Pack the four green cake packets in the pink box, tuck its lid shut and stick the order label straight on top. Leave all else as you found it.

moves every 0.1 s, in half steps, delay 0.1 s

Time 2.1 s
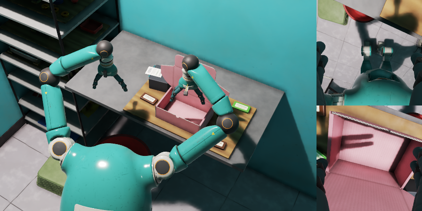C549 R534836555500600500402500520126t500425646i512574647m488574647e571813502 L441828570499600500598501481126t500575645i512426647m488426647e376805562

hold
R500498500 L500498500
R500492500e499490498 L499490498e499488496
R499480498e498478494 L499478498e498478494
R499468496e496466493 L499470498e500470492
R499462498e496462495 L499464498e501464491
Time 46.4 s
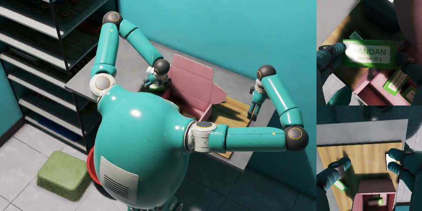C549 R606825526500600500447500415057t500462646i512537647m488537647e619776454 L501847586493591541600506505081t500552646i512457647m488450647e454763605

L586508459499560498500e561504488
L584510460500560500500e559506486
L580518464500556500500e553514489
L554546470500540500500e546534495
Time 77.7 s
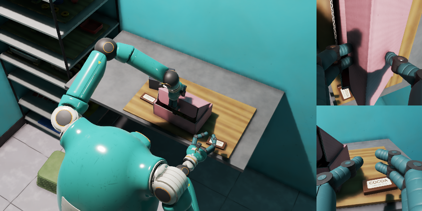C549 R559850510555501583583504445017t500482646i512517647m488517647e534866387 L524846562523591533551459576047t500533645i512468646m488468646e446754550

R524498485e481498482
L500504503500500500500
L501504502t500496500i500505500m500505500
hold
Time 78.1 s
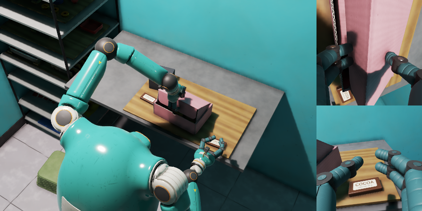C549 R563850507555501583583504445017t500482646i512517647m488517647e531866385 L524846562523591534551458576047t500533645i512468646m488468646e446754550

Li500504500
hold
Lm500504499
R501502502
Lt500497500i500503500m500503500
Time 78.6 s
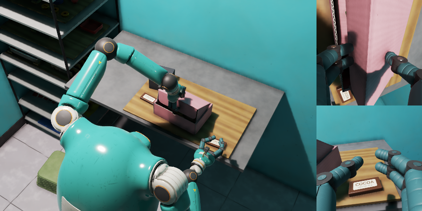C549 R563850507555501583583504445017t500482646i512517647m488517647e531866385 L524846562523591535551458576046t500533645i512469646m488469646e446754550

Lt500498500i500502500m500502500
hold
Lt500499500
L501504502502500499500
L500508500507500496500
L499510498510500494500e509490489
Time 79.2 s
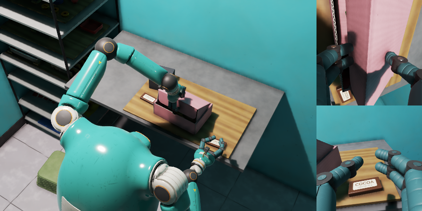C549 R563850507555501583583504445017t500482646i512517647m488517647e531866385 L524847562524590536550457575047t500533645i512469647m488468647e447754550

L497510497503500497500t500498500
L497510497495500504500
L499508498489500509500t500496500
L497510497484500512500t500494499i500503499m500504499
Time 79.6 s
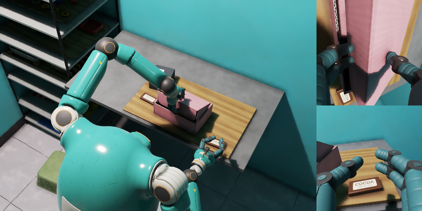C549 R563850507555501583583504445017t500482646i512517647m488517647e531866385 L523848561524590536550456575049t500534645i512468647m488468647e448754550

L497510497479500513500i500504499
L497510497476500515500
L497510497475500517500
L497512497475500517500
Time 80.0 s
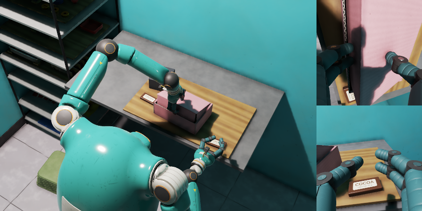C549 R563850507555501583583504445017t500482646i512517647m488517647e531866385 L522850560515596522553473580047t500534645i512469646m488469646e447759553

L497514497473500518500i500502500m500503500
L499514498472500519500i500502500
L499514498470502521500t500496500
L499514498469502522500t500497500i500501500m500502500
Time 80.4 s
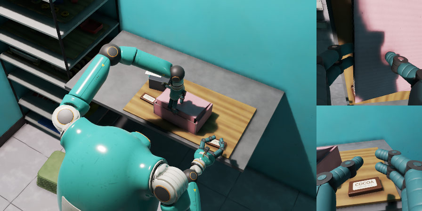C549 R563850507555501583583504445017t500482646i512517647m488517647e531866385 L522852559502600503555496583046t500533645i512470646m488470646e451769554

L500516500470500521500m500501500
L503514503470500521500t500501500i500498500m500497500
L503514503472500519500m500497500
L503510500479500513500i500498500
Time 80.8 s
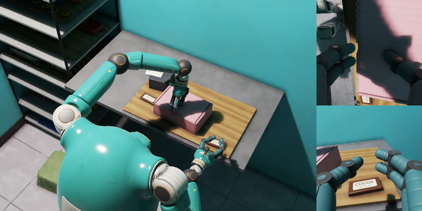C549 R563850507555501583583504445017t500482646i512517647m488517647e531866385 L522854559487597481554523581044t500532645i512470646m488470646e460781551

L499500498503500497500t500502501
L497502497
hold
L500502500498500501500
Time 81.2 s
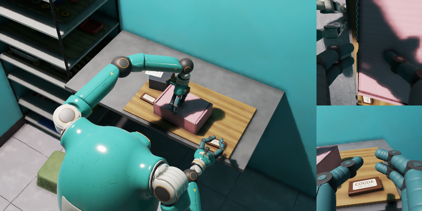C549 R563850507555501583583504445017t500482646i512517647m488517647e531866385 L522854559487597481554523581046t500532645i512469646m488469646e459779551

hold
L500502500
L503506500491500505500
L504510502484500512500
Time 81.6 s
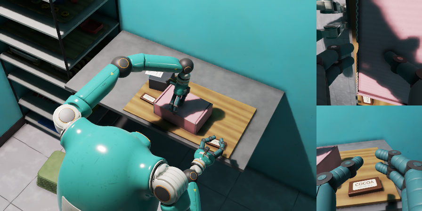C549 R563850507555501583583504445017t500482646i512517647m488517647e531866385 L522854559486597480553524581046t500532645i512469646m488469646e461781550

L503514500482502513500t500502501
L499500498505500496500
Lt500505502
R498496501 L497500497
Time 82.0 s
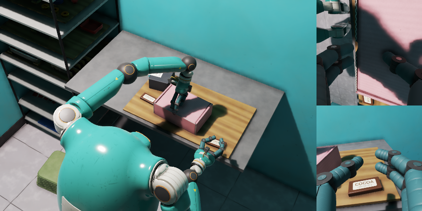C549 R563850507555501583583504445017t500482646i512517647m488517647e531866385 L522854560485596478553526581045t500531645i512469646m488469646e461781550

Lt500502500
hold
hold
L499484498t500501500
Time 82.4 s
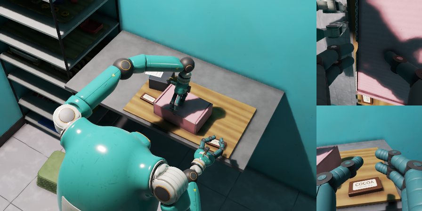C549 R563850507555501583583504445017t500482646i512517647m488517647e531866385 L522854560485597478553526581046t500532645i512469646m488469646e461781550

L497466503t500495499i500504499m500504499
L485452513502506493500t500487497i500509498m500509498
L470452521506514482500t500481495i500514497m500514497
L454472532509520474500t500500501i500500501m500500501
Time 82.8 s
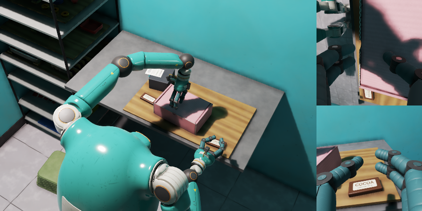C549 R563850507555501583583504445017t500482646i512517647m488517647e531866385 L520846562488597480556523579032t500524644i512475645m488474645e454774554

L443498541509524468500t500508503i500495502
L442512543511526467500
L440512541511526467500t500505501
L442510540511524467500
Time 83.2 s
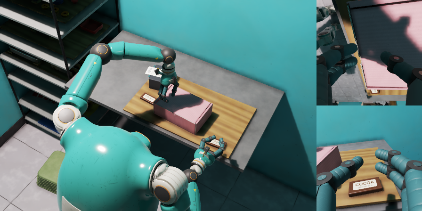C549 R563850507555501583583504445017t500482646i512517647m488517647e531866385 L508846571509599488573501568038t500528646i512473646m488473646e429770564

L440512541511524467500
L440512544512526465500
L440514544512526465500
L442514543511524467500e400524497
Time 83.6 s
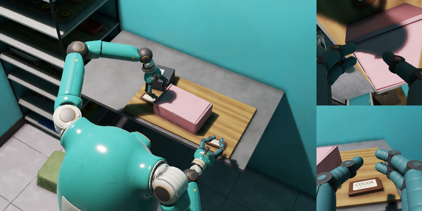C549 R563850507555501583583504445017t500482646i512517647m488517647e531866385 L496848580533594493582475552039t500529646i512472647m488473646e403774566

L443514541511524467500
L442514543511526467500
L441512545511526467500
L441514545512526465500
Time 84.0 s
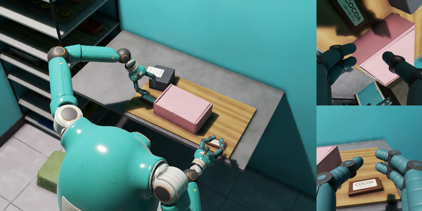C549 R563850507555501583583504445017t500482646i512517647m488517647e532866385 L483851589554584492581451533039t500529646i512472647m488473646e384782564

L441514545514526467500
L441514545514526467500
L443514544512526465500
L443516544512526465500
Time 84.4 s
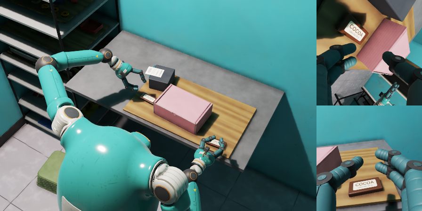C549 R563850507555501583583504445017t500482646i512517647m488517647e532866385 L471853599572568487570429513039t500529646i512472647m488473646e373793560

L443514544512526465500
L444514543514524467500
L452514539512522471500
L464510529509518477500
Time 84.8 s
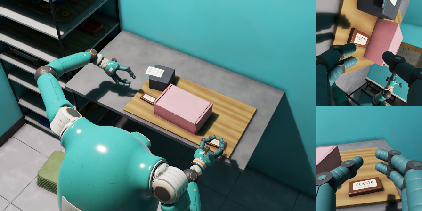C549 R563850507555501583583504445017t500482646i512517647m488517647e532866385 L459856608584550478550414495039t500529646i512472647m488473646e374806560

L477508520505512485500
L488504510503506492500
hold
hold
